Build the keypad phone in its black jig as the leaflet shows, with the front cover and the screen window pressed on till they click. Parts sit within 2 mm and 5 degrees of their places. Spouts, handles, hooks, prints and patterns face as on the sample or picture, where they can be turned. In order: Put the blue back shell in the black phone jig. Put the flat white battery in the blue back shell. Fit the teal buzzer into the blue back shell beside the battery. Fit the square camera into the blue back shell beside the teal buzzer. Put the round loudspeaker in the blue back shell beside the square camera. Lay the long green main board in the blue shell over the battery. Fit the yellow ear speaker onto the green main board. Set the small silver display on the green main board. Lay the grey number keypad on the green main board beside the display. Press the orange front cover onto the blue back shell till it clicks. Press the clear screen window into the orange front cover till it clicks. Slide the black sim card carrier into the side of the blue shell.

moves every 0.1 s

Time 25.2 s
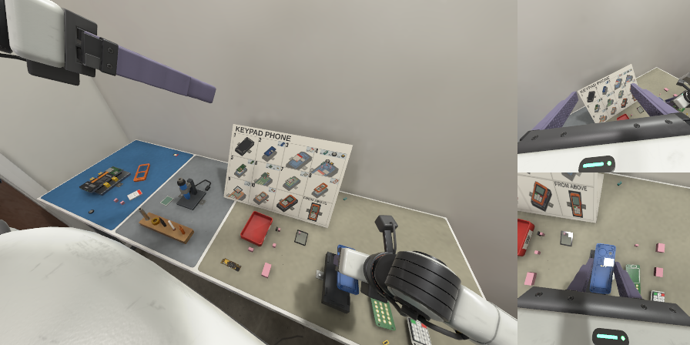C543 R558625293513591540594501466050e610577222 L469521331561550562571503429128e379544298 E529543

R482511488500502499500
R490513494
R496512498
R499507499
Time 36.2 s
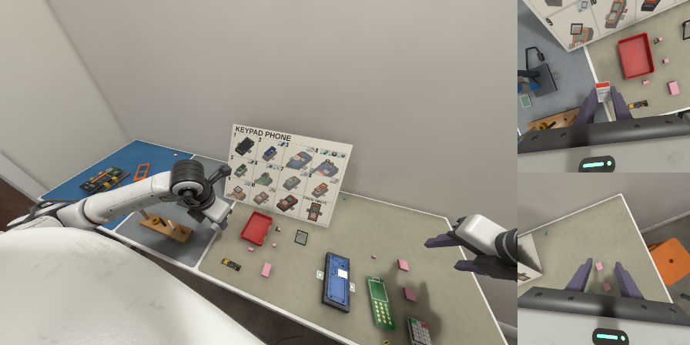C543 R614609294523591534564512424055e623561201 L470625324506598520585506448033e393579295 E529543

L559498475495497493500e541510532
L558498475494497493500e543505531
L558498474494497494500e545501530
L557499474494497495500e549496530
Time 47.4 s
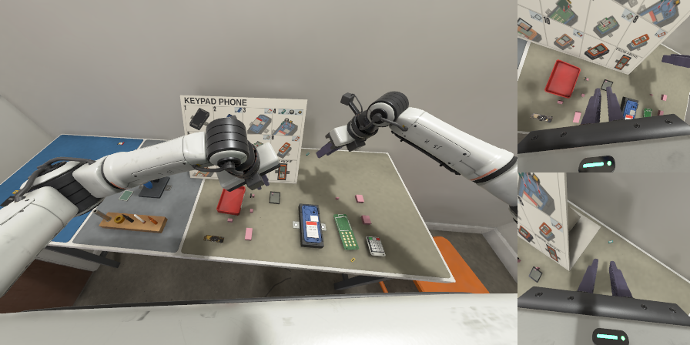C552 R558616365480591537590503543028e614559277 L502606323522591534589467531014e415564292 E498552

R487516540505470500500
R487516541505474501500
R489517539505480502500
R492518531504488502500
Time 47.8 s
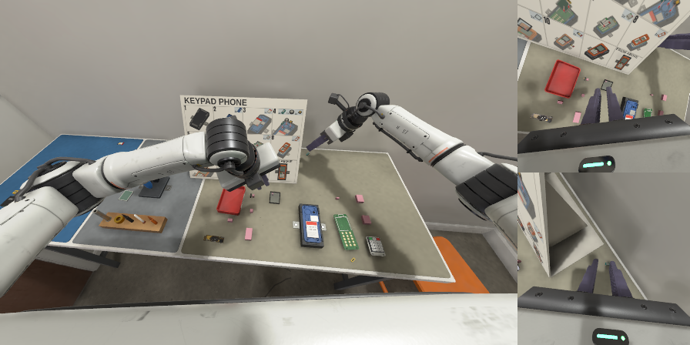C552 R553622380467588533571501570028e601561288 L502606323522591534589467531014e415564292 E498552

R494519521502494501500
R497517511
R499513505
R500507501
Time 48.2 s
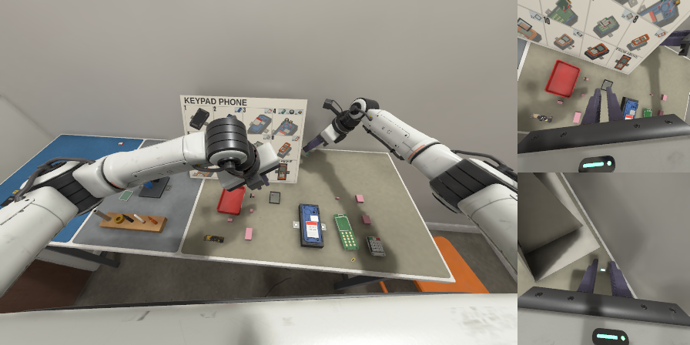C552 R552630387464588532567501574028e593563292 L502606323522591534589467531014e415564292 E498552

R500502500
hold
hold
hold
R500504500
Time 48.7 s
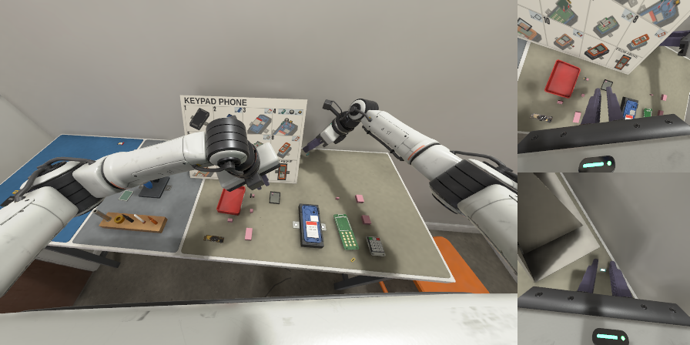C552 R552630387464587532568500574028e593563292 L502606323522591534589467531014e415564292 E498552

R501509500
R502512499501500500500
R502512499
R501510500
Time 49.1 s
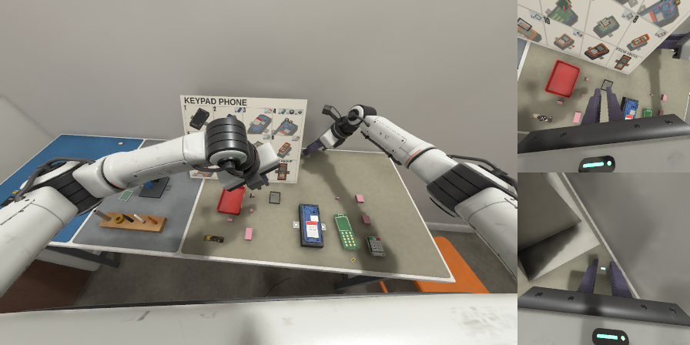C552 R552635386464587533568500574028e592565291 L502606323522591534589467531014e415564292 E498552

R500506500
R500503500
hold
hold
R500500500500500500486
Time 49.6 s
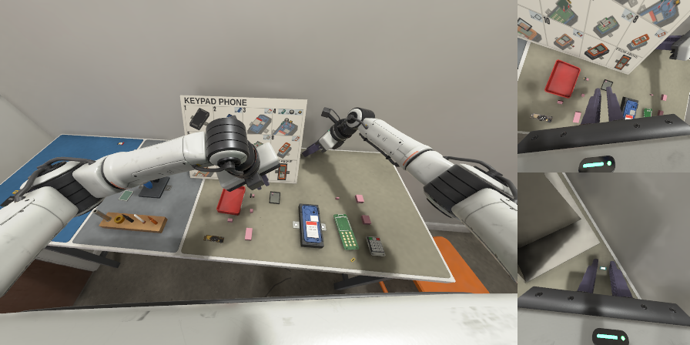C552 R552636386464587533568500574028e591566291 L502606323522591534589467531014e415564292 E498552

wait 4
R500500500500500500497
hold
R500500500500500500497
hold
hold
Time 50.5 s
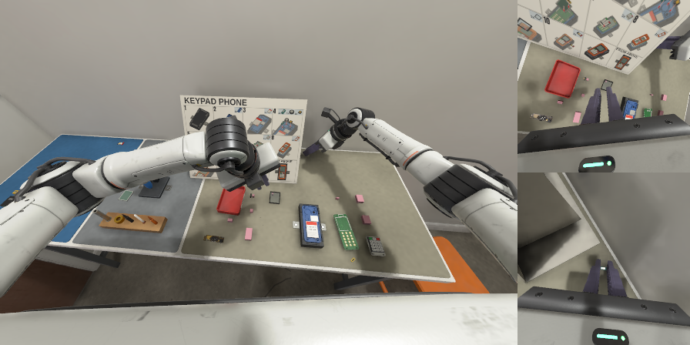C552 R552636386464587533568500574016e591566291 L502606323522591534589467531014e415564292 E498552

R500495500
R500490499
R501485496
R501483491
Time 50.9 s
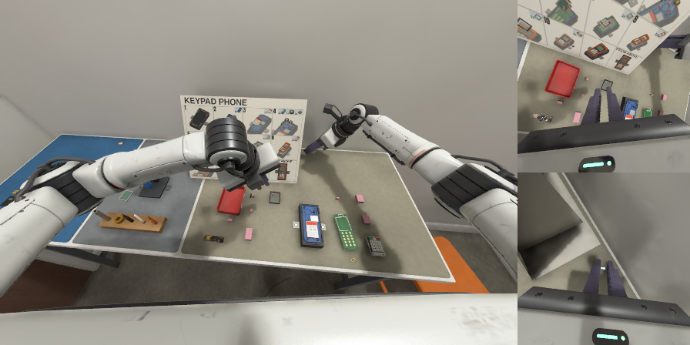C552 R553631385464587533568500574016e594565290 L502606323522591534589467531014e415564292 E498552

R501485481500499500500
R501490469500498499500
R503497457500496499500
R503502451500493500500
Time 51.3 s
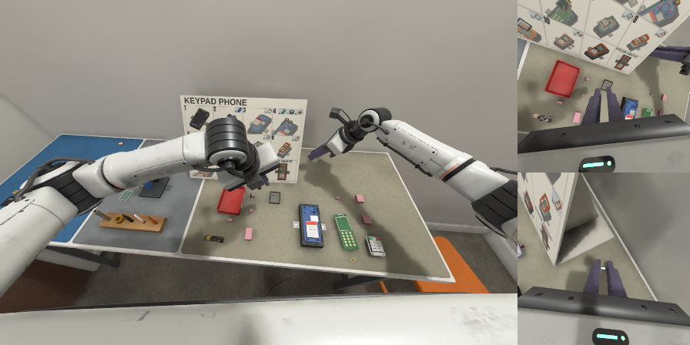C552 R554628370464588532564498577016e607564281 L502606323522591534589467531014e415564292 E498552

R503503453499492501500
R502503460499493502500
R501507471500495501500
R500513480
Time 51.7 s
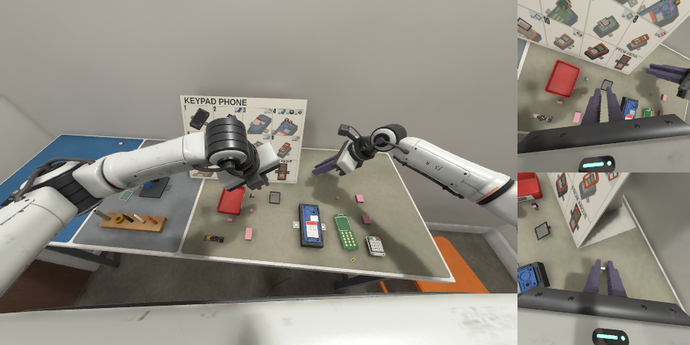C552 R554630355461587530558498582016e617564270 L502606323522591534589467531014e415564292 E498552

R500514489
R500512496499499501500
R500508499
R500506500500500500500
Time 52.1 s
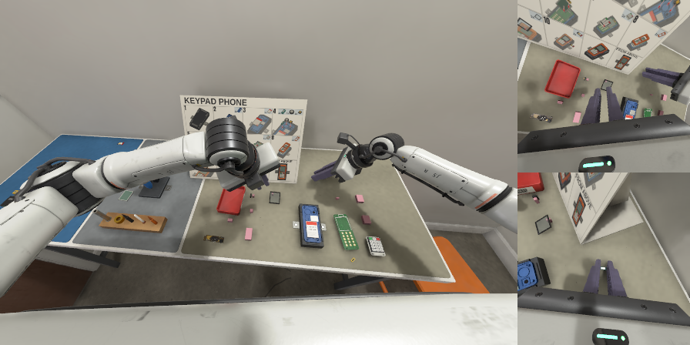C552 R554635352460587529557499582016e618565268 L502606323522591534589467531014e415564292 E498552

R500505500
R500504500
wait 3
R500501501500500500512
hold
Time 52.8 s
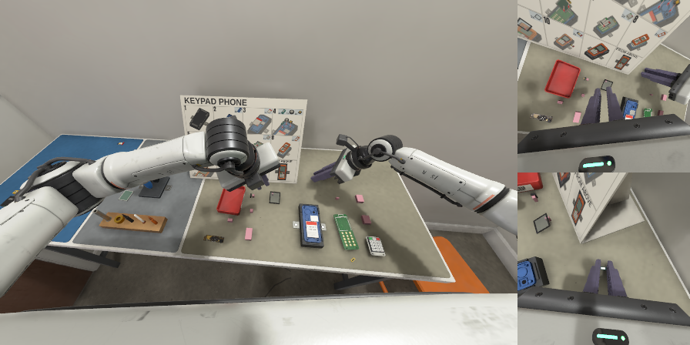C552 R554637352460587529557499582016e618566268 L502606323522591534589467531014e415564292 E498552

hold
hold
hold
hold
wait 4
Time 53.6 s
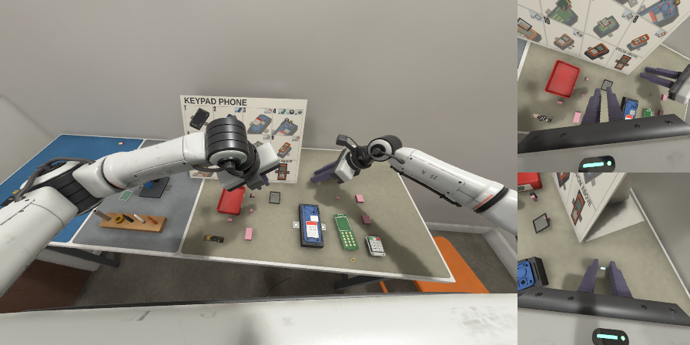C552 R554637352460587529557499582028e617566268 L502606323522591534589467531014e415564292 E498552

R500494500
R501489499500500500491
R502484500499502500500
R502481500498505499500
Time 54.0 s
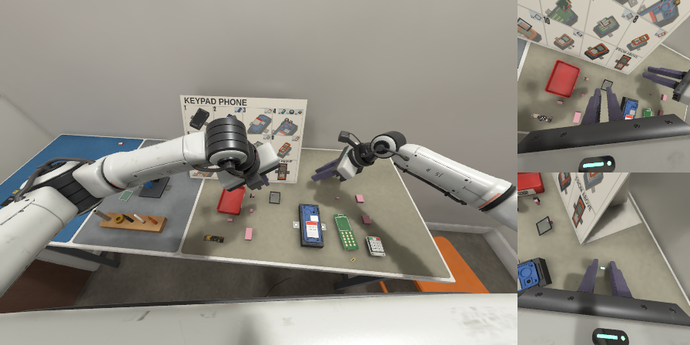C552 R555632352460587529558500581028e618564268 L502606323522591534589467531014e415564292 E498552

R503482500495513498500
R503486500493521497500
R502491500492526497500
R502495501493529497500
